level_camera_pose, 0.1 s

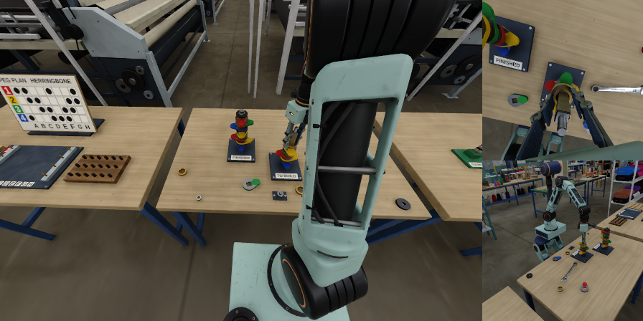R 209 481 482, 0 100 -1, 89 1 46, 40. Base. Camera 1488, 0 78 62, 100 0 0
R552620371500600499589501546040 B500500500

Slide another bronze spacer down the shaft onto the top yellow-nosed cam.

R552621371500600499589501546037
